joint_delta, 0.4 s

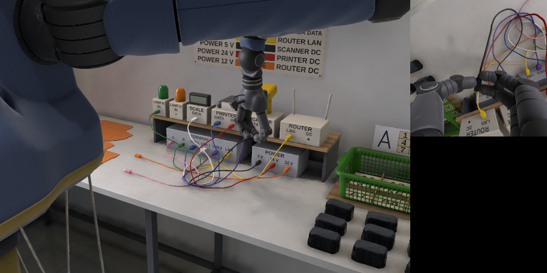R joints 105 61 -115 123 -75 -8 96, 642 -383 191, 13 -3 -99, 58 81 5, 5, tips 0 -16 158, 15 12 159, -15 12 160. Torso joints 780. Base. Camera -550 -763 662, 85 39 -35, 42 -91 0

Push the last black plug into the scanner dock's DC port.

R495488506457533523302495t500512492i500492496m500489494 T499 B500500500
